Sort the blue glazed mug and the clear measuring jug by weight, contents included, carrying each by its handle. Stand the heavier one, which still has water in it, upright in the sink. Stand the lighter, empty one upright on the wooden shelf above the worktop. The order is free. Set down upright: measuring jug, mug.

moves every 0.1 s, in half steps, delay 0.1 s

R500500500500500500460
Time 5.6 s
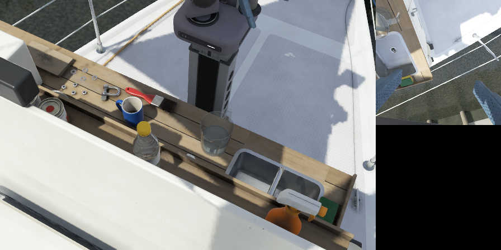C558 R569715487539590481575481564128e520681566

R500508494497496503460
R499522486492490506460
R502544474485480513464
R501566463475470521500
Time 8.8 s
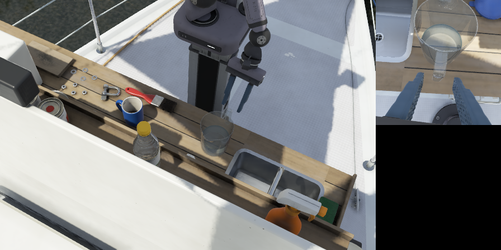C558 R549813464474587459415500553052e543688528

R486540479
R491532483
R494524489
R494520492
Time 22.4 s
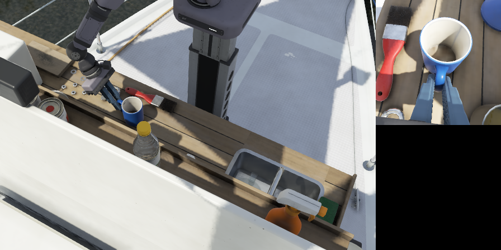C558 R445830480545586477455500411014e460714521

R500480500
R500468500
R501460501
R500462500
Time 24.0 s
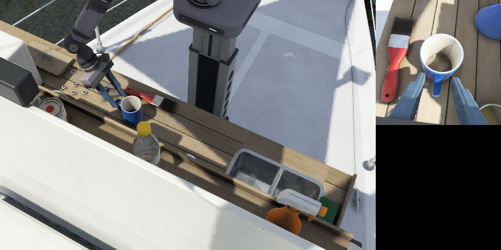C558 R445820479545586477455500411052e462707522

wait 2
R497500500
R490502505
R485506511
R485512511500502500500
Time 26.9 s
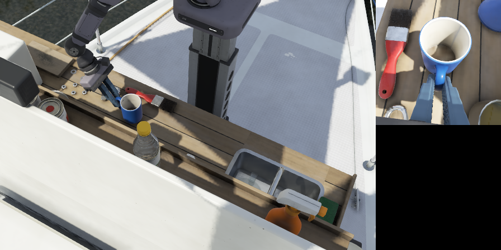C558 R444825480544587477454500411014e460711522

R500470500
hold
R501494501500502497500
hold
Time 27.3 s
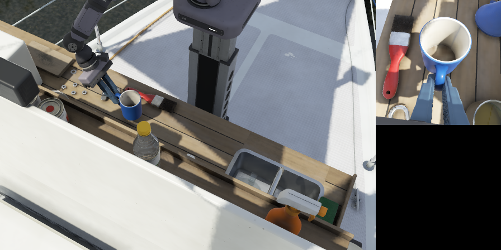C558 R444820480545587477454500411014e462707523

R500498500499500499500
hold
R500498500
R500496500
R501486499
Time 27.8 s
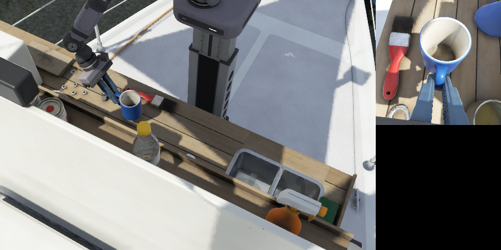C558 R444820480545586477454500411014e461707523

R503472497499502499500
R504452493499504499500
R507434490499508499500
R511418483500512497500
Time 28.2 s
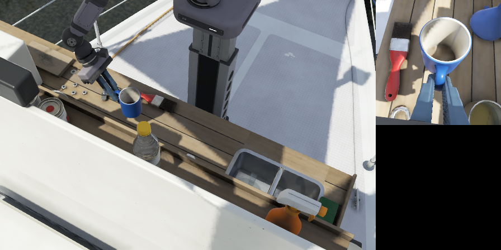C558 R444813479544586475452500413014e463703523

R513408477500514497500
R514406473500516497500
R516406471500518497500
R516406468499518499500
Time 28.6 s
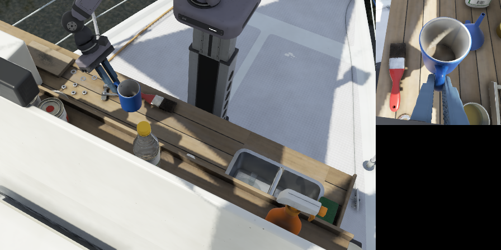C558 R447793474541586471441500419014e471689525

R514406467499518499500
R514406467500520497500
R514406464500522497500
R514408461500522500500
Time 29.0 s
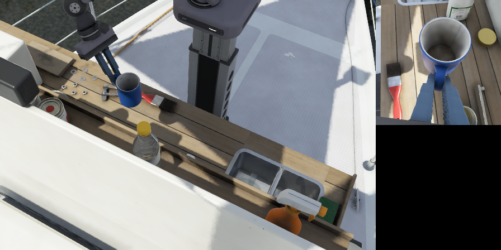C558 R450773467536586465430501429014e480678528

R515410460499522499500
R514408456499526499500
R512410451499528499500
R509414446499530499500
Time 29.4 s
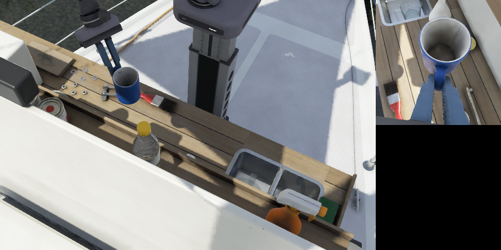C558 R454753457529586459418501443014e490671530

R508420445499532499500
R505426439499534499500
R503430435499534499500
R502442431499534499500
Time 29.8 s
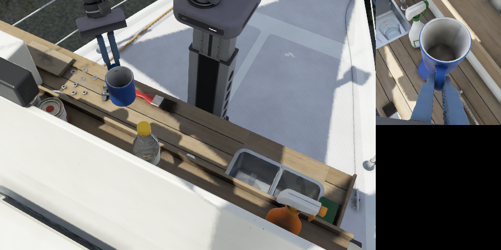C558 R455736445518586453406501466014e497667531

R497454429499536499500
R494468429499536499500
R492474430497536500500
R490484428497536500500
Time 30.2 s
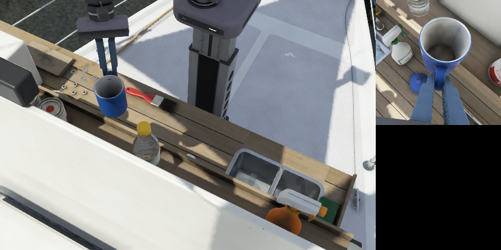C558 R454727429504587450400501492014e498669525

R489494430497536500500
R489506433499534499500
R489512438497530500500
R490522452497524500500
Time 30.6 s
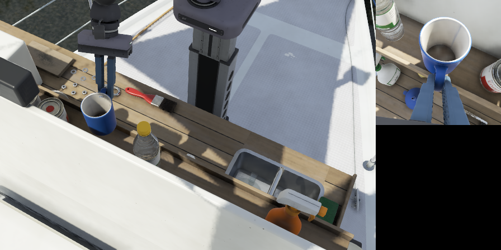C558 R452727414491587451402501519014e498676514

R492528465497518500500
R495536479497510500500
R498538490497506500500
R500532497
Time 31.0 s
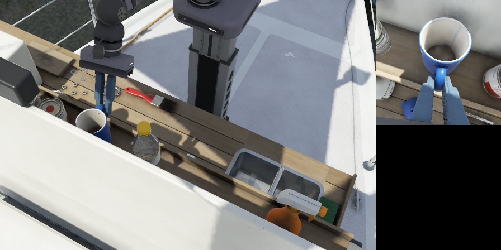C558 R450736407485586452405501531014e497681508

R500522500
R500514500
R500510500
R500510500
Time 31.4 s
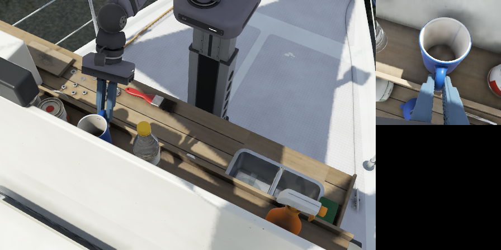C558 R450740407485586452405501531014e498681508

R500508500499500501500
R501508501
hold
hold
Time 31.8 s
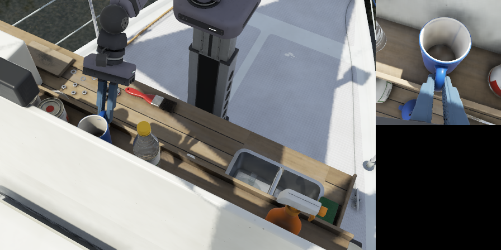C558 R450741407484585450405500531014e498680508

R500508500504500498538
hold
R500506500
hold
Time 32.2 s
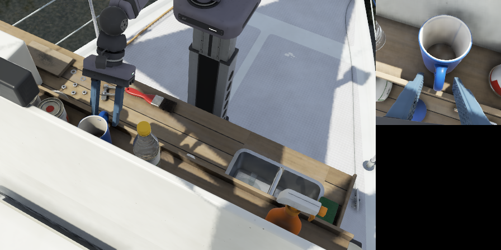C558 R450742406484586452405500531052e498681508

R502494504
R503484508
R506472517
R507462525
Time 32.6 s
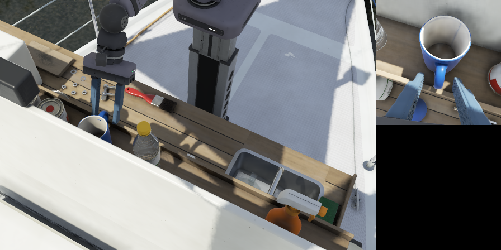C558 R451738408484586452405500531052e499679509

R511458535
R515458546500500500500
R519468562
R524486580
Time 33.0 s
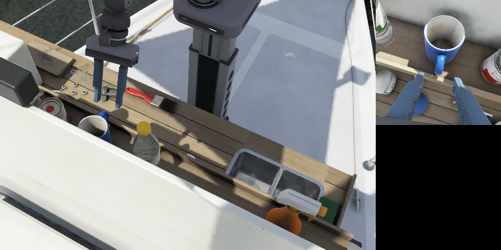C558 R453730416484586452405500531052e501674515

R527504582
R525520570
R517530549
R508534527
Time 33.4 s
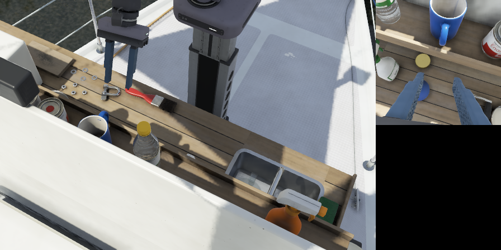C558 R459732433484586451405500531052e509664531

R503526514
R500512506
hold
hold
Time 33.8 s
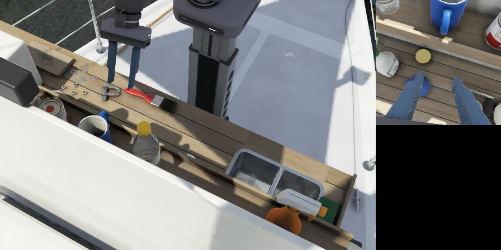C558 R460737435484586452405500531052e510662533

hold
hold
hold
hold
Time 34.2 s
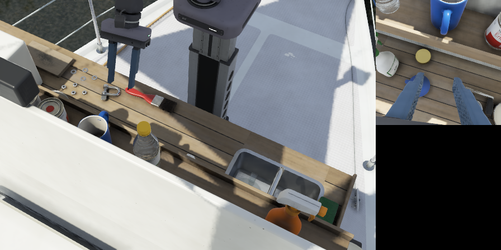C558 R460737435484586452405500531052e510663533

hold
hold
hold
hold
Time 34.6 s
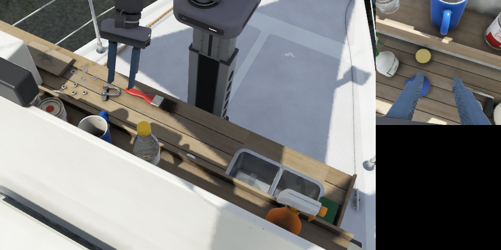C558 R460737435484586452405500531052e510663533

hold
hold
hold
hold
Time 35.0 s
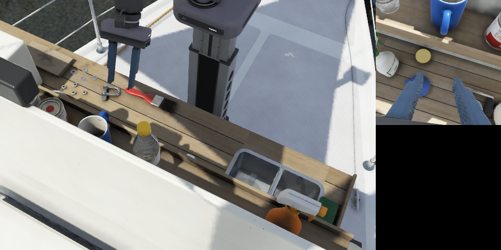C558 R460737435484586452405500531052e510663533

done
